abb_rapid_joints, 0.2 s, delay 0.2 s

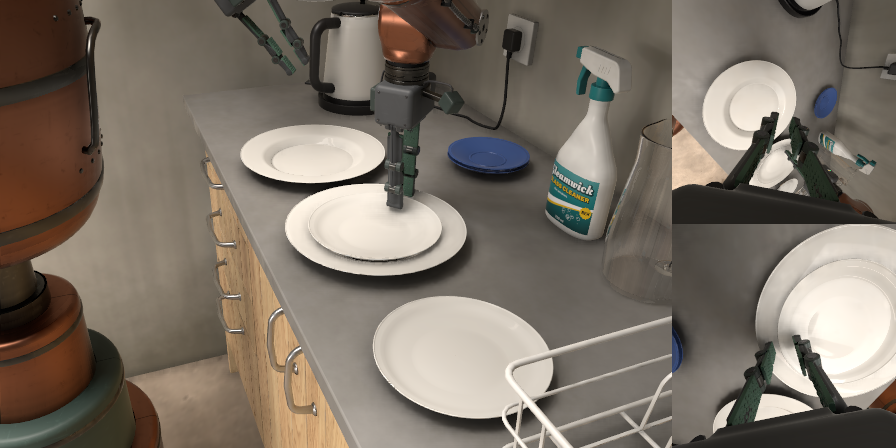R joints 87 44 -100 72 -76 63 -89, 620 -141 43, 3 3 -100, -76 -64 -4, 33. L joints 75 74 -72 122 -111 54 -47, 535 148 185, 51 -29 -81, 70 -40 59, 22. Torso joints 502. Camera 209 -935 495, 31 81 -50, 94 -35 0
T_ROB_R: MoveAbsJ [86.9,43.8,-100.4,71.6,-76.5,63.1,-88.8], vmax, fine, tool0;
T_ROB_R: g_MoveTo 33.3;
T_ROB_L: MoveAbsJ [75.5,74.2,-72.4,121.9,-111.1,54.0,-47.0], vmax, fine, tool0;
T_ROB_L: g_MoveTo 22.0;
Set_torso [501.8];

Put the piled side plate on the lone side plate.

T_ROB_R: MoveAbsJ [86.9,44.4,-100.5,72.4,-76.7,63.1,-88.5], vmax, fine, tool0;
T_ROB_R: g_MoveTo 33.5;
